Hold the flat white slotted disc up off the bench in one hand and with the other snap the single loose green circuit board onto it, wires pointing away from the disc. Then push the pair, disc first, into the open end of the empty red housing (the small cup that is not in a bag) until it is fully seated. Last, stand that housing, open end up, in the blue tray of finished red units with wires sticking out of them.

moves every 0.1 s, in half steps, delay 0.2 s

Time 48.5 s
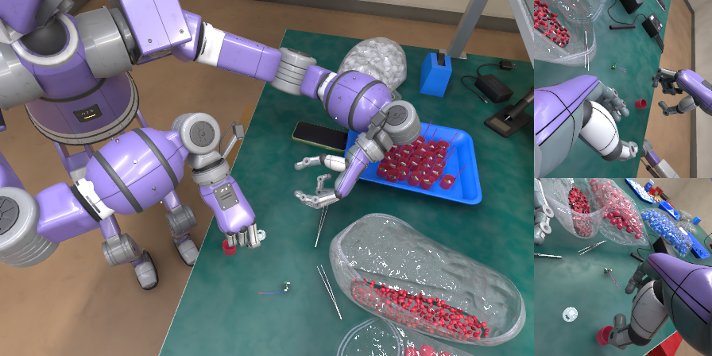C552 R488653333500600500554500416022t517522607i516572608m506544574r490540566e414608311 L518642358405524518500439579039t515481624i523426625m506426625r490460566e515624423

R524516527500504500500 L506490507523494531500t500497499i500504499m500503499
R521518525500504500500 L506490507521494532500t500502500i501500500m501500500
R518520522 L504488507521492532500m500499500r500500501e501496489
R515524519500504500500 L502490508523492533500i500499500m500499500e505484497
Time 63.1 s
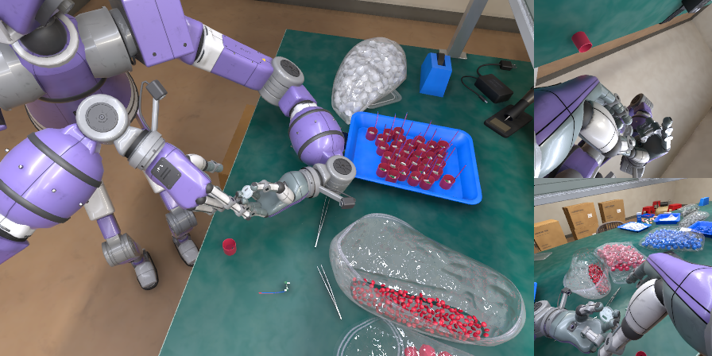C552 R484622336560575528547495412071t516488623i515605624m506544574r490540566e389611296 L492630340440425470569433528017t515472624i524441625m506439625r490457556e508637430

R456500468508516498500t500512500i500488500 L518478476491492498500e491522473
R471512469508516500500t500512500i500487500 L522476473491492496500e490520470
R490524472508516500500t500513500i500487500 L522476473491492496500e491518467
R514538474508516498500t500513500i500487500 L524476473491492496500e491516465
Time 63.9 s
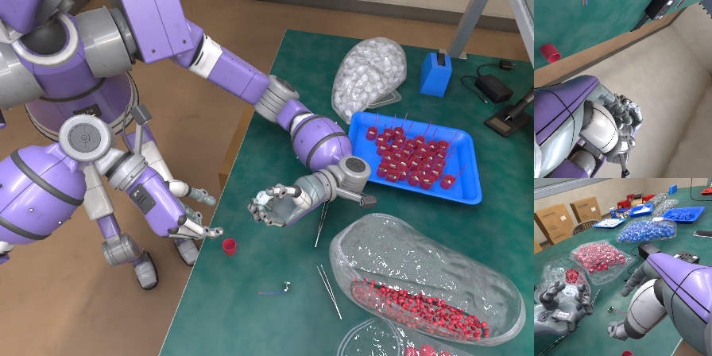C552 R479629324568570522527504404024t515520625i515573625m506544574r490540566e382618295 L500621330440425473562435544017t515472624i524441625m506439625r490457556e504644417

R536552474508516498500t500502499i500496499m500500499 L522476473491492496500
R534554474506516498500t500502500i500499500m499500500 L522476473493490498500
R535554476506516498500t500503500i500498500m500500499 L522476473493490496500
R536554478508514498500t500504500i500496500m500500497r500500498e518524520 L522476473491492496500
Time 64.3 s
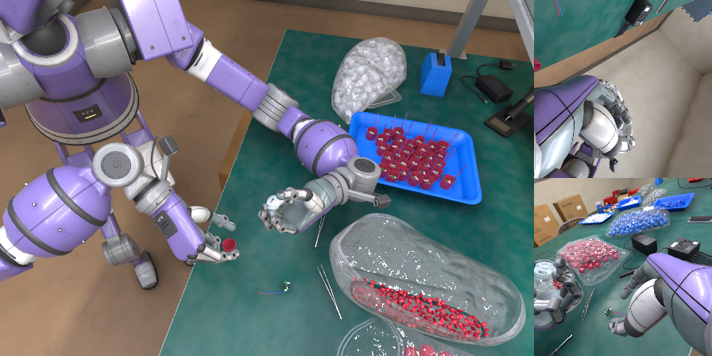C552 R486640319571568519517509402019t515523624i515570625m506543574r490540566e385625299 L505616324439425474558436551017t515472624i524441625m506439625r490457556e505643411

R536556480508514498500t500502500i500499500m500500501r500500501e520522520 L522476473491492496500
R533558485506512498500t500498500i500502500r500500501e520522521 L522476473491492496500t499490497i500503499m500508496
R533558491504510499500e521526525 L522476473491490496500
R532558497501508498500t500498500e522524527 L522474473491492496500
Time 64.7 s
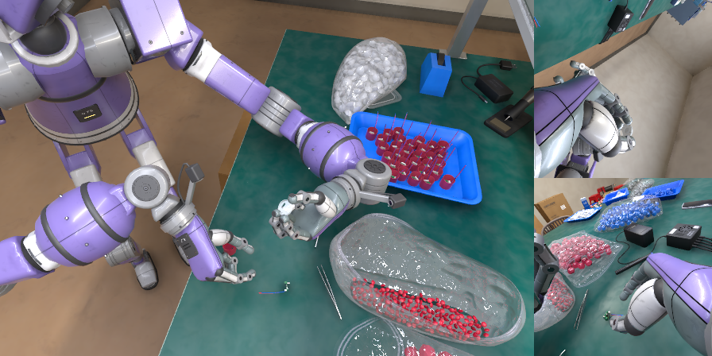C552 R494652314573567515507514401015t515526624i515568625m506543573r490540565e389630303 L509611319439425475553438558017t515472624i524441625m506439625r490457556e506640405

R530558502502506499500 L522478473491492496500t501489497
R522546504 L519482478493494498500
R516530504 L513486486496494499500
R509516502 L506492492t501488497i499503499
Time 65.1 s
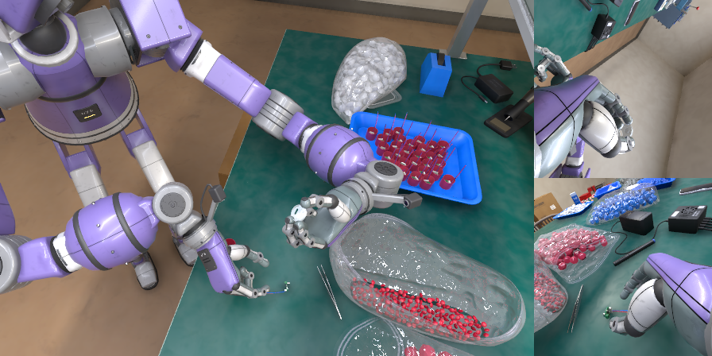C552 R500663314574566513503516401019t515523624i516571625m506543574r490540566e394635308 L514606313438425477547441565017t514472624i524441625m507439625r490457556e506636398

R504508501 Lt501487497
L500500500m499508496
R500502500 Lm499509496
Lt501487497i499504499
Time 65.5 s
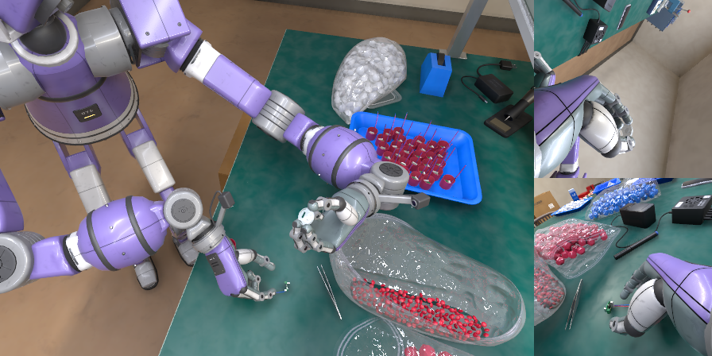C552 R502667314574566513503516401019t515523624i516571625m506543574r490540566e395636310 L515605312439425477546442567017t515472624i524441625m507439625r490457556e506636397

Lt501486497
Lt501486496
R506504498 L500500500499500498500
R512508497 Lt501485496i499505498
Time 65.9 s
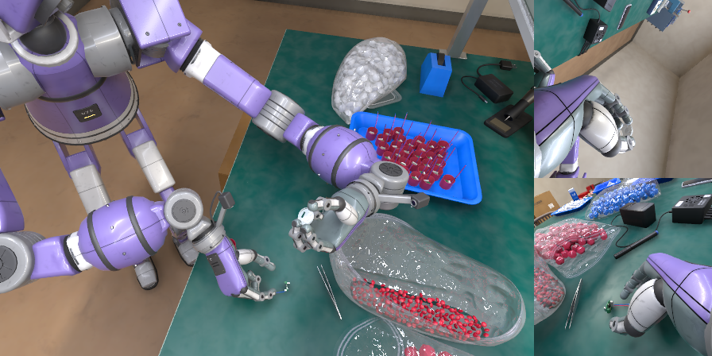C552 R502667314574566513503516401019t515523624i516571625m506543574r490540566e395636310 L515605312439425477546442567017t515472624i524441625m506439624r490457556e506636397

R517512495499498498500 Lm500510496
R519512495
R519514495499498498500
R519514495
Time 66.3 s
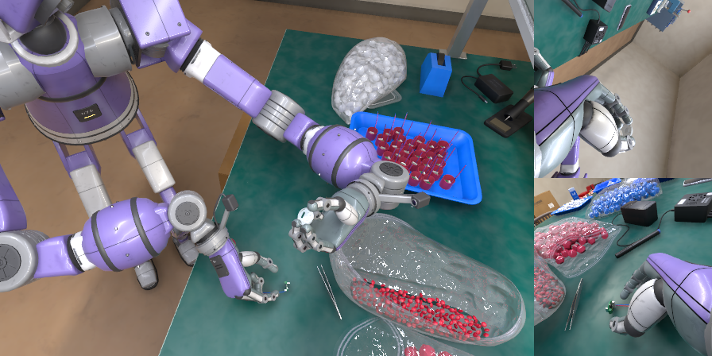C552 R505669313575565513504516401019t515523624i516571625m506543574r490540566e396636311 L515605312438425477546442567017t515472624i524441625m506439625r490457556e506636397

R515512496500498500500
R512506499
R506502498
hold
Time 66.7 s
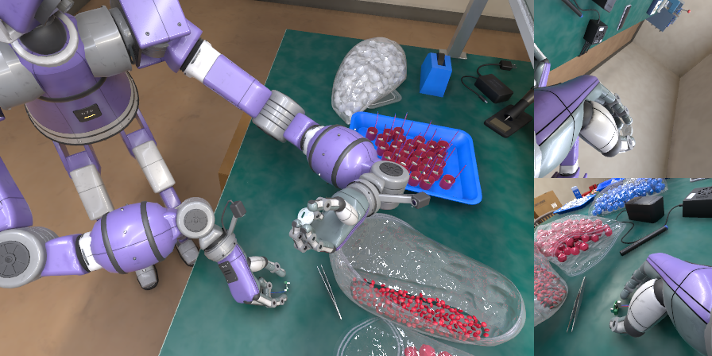C552 R508671312574565514505516401019t515523624i516571625m506543574r490540566e398637313 L515605312438425477546442567017t515472624i524441625m506439625r490457556e506636397

hold
Rt500505500i500497500
hold
Rt500505500i500497500
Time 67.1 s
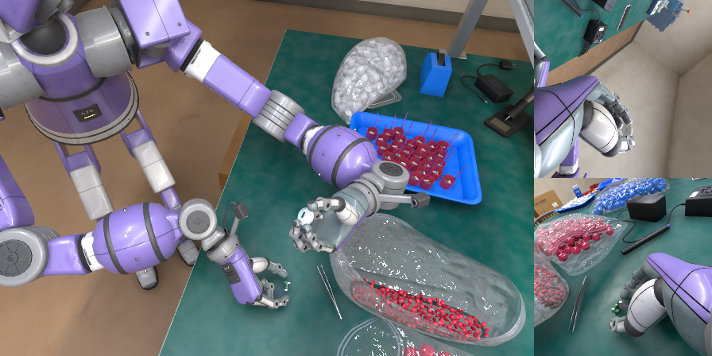C552 R508671312575565514505516401018t515524624i516570625m506543574r490540566e399637313 L515605312438425477546442567017t515472624i524441625m506439625r490457556e506636397

Rt500504500i499497500
Rt500504500i500497500
Rt500504500i500496500
Rt500504500i500496500
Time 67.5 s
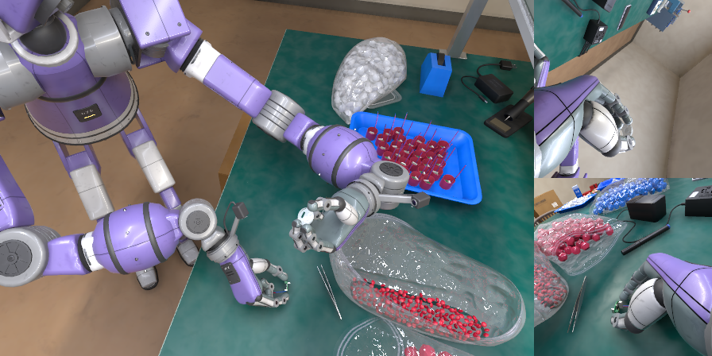C552 R508671312575565514505516401009t515531624i515566625m506543574r490540566e399637313 L515605312438425477546442567017t515472624i524441625m506439625r490457556e506636397

Rt500504500i500496500
Rt500501499i500499499
Rt500505498i500495498m500500498r500500499 Lt502484496i499504499
Rt500510497i501491497m500500497r500500497
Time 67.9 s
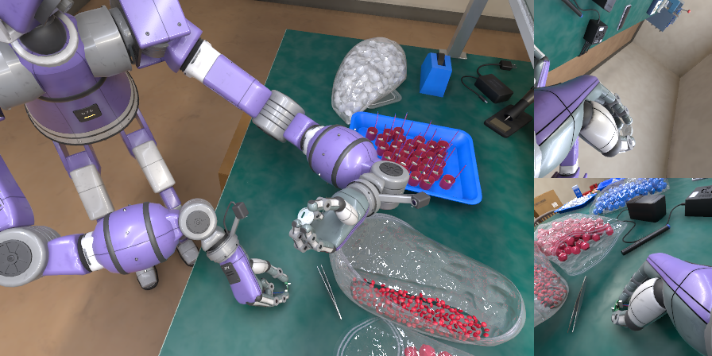C552 R508671312575565514505516401007t515532624i515564625m506543574r490540566e399637313 L515605312438425477546442567017t515472624i524441625m506439625r490457556e506636397

Rt501511497i502490498m500500497
Rm500500497r500500497
Rm500500497r500500497
Rm500500497
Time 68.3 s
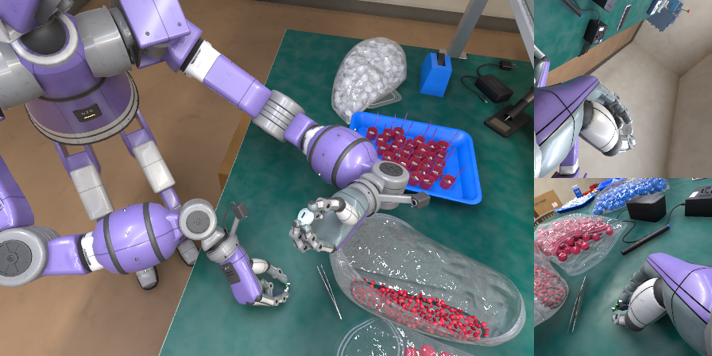C552 R508671312575565514505516401005t515533624i516563625m506544571r490540563e399637313 L515605312438425477546442567017t516471624i524440625m506439625r490457556e506636397

Ri500491497m500500497r500500497
hold
R500486500498498501500m500500497r500501497e502488491 L499502498
R500458500494494502500e505474482 L497502495498496501500t500485495i499506498
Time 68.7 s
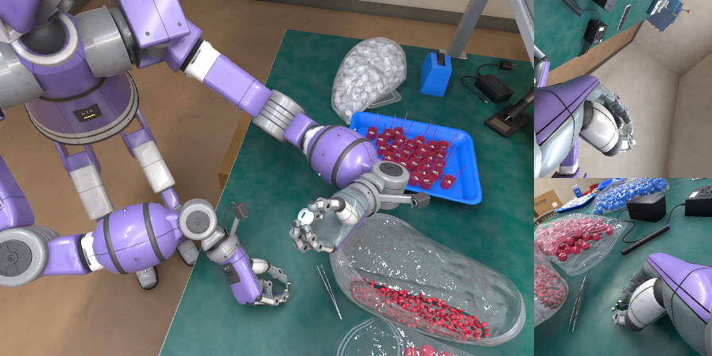C552 R508671312575565514505516401005t515533624i515563625m506544567r490541559e399637313 L515605312438425477546442567017t516471624i524440625m506439625r490457556e506636397

R499434496487490506500m500500497r500501498e506460476 L494504493498494499500
R494424491478486510500e502452470 L490504492495492497500
R488420487472484512500e499444467 L489506490495490497500
R485424483471482514500m500501499r500501499e495442466 L489508489495490497500
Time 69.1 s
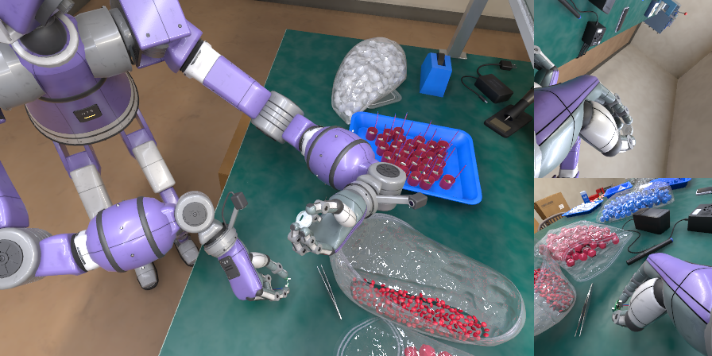C552 R508660311571569512510507401005t515533624i515563625m506544564r490542557e399630308 L514605311438425476543443570016t515471624i524441625m506439625r490457556e506637398

R485424481469480515500e494440469 L491506488497490497500
R485426481469480515500e490440472 L491506488498490499500
R483426482469480515500e489438474 L491506490496490499500
R483428482469480515500e487440476 L489506490495490497500
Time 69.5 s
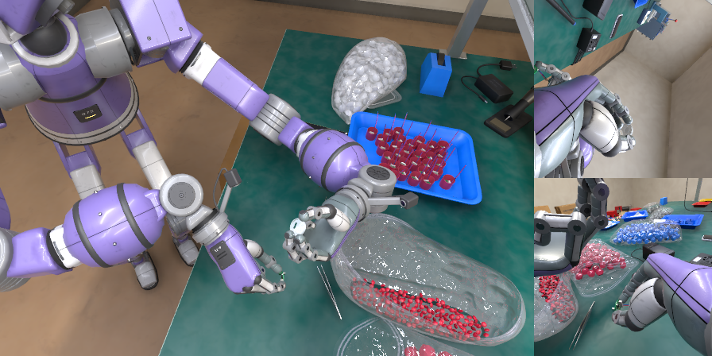C552 R504645308563578505524487404006t515533624i515563625m506545563r490543556e398618302 L511607308439426474536444574016t515471624i524441625m506439625r490457556e504640399

R485428481469480515500e488438478 L489508489495490497500
R485426481468480513500e487436481 L489506489495490497500
R485426483468480513500e485434483 L489506489496490499500
R483430484469480515500 L491506490495490497500
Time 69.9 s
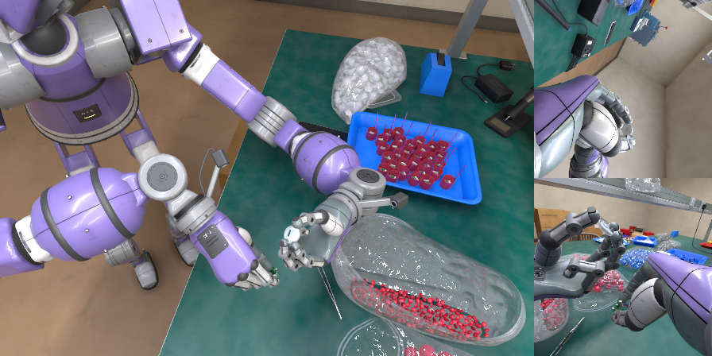C552 R500630304554584495539470413006t515533624i515563625m506545563r490543556e395605297 L509608306439425472530446579016t515471624i524441625m506439625r490457556e502643400

R483428484469480515500 L491508490497490497500
R483430484471482514500 L491506490497490497500
R483428484469480515500 L489506489496490499500
R485430481470480512500e478440496 L489506489496490499500
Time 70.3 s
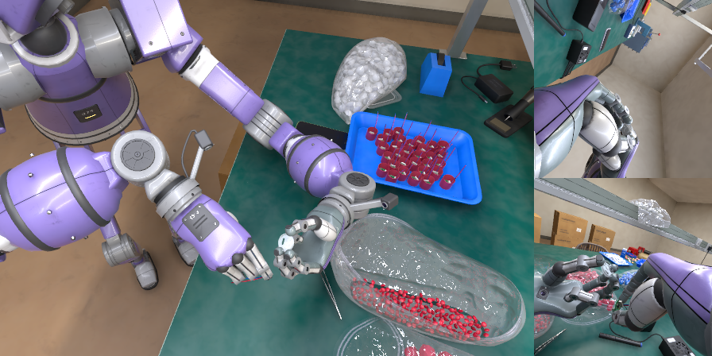C552 R497616300546587483554457428006t515533624i515563625m506545563r490543556e392593295 L507609304440426470523448582016t515471624i524441625m506439625r490457556e500646401

R485428481468480513500 L489504489496492499500
R483428482469480515500 L489500489497492497500
R481428484469480515500 L487494489498494499500
R483432484470482512500e474448503 L485490490498496499500
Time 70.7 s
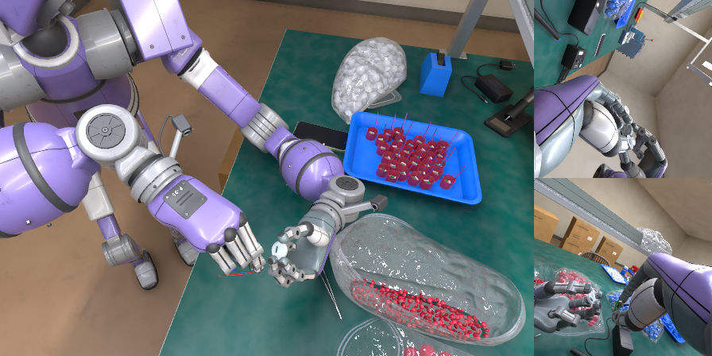C552 R492599295540586469570449449006t515533624i515563625m506545563r490543556e387581294 L505610301441426468517450585016t515471624i524441625m506439625r490457556e498649401

R495450491474484511500e485462504 L483484490
R513482501480488510500e506482507 L483480490
R523516510487492506500e521502507 L485484492
R526526514494496502500 L492486494
